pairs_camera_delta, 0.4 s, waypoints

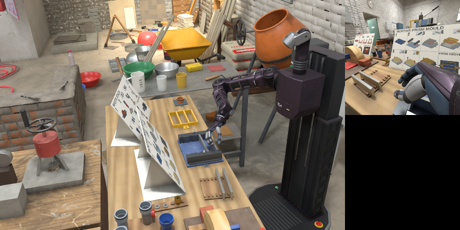R 216 139 1641, 16 94 -29, -96 7 -27, 17, tips 13 24 104, 17 54 106, 3 54 105, -10 54 102, -23 56 91. Base. Camera 1031, -6 -88 -48

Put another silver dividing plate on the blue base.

position x=+4 y=+77 z=-141 rotation rx=+0.9 ry=+6.3 rz=-2.4 grip=+1 thumb thumb_x=+0 thumb_y=+0 thumb_z=+0 index index_x=+0 index_y=+0 index_z=+0 ring ring_x=+0 ring_y=-1 ring_z=+0 little little_x=+0 little_y=+0 little_z=+0
